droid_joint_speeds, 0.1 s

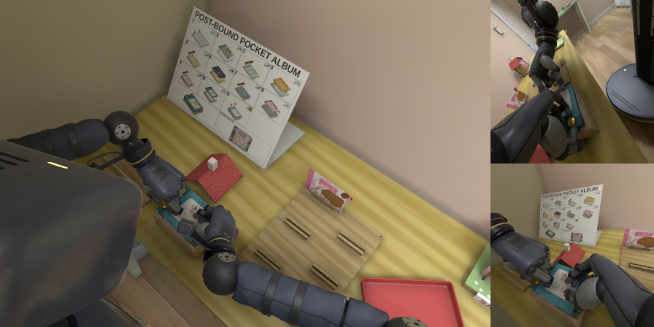R joints 47 24 -97 114 -9 -60 133, 406 102 90, 8 70 -71, 100 -9 1, 8, tips 15 35 124, 23 58 126, 6 59 125, -10 40 66, -21 39 60. L joints 31 51 -48 102 89 -71 -66, 415 195 68, -1 1 -100, 14 99 1, 13, tips 17 -27 106, 17 -66 108, 7 -44 68, -10 -41 60, -22 -40 54. Torso joints 768. Base. Camera 61 -177 896, 54 26 -80, 45 -89 2

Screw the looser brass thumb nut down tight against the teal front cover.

[0.00, -0.01, 0.00, 0.01, 0.00, -0.01, 0.00, 0.89, 0.000, 0.000, 0.000, 0.000, 0.000, 0.000, 0.000, 0.000, 0.000, 0.000, 0.000, 0.000, 0.000, 0.000, 0.000, -0.51, 0.34, 0.17, 0.63, -1.00, 0.98, 2.08, 0.88, 0.000, 0.000, 0.000, 0.000, 0.000, 0.000, 0.000, 0.003, 0.017, 0.000, 0.000, 0.000, 0.000, 0.000, 0.000, 0.000, 0.000, 0.000, 0.00]
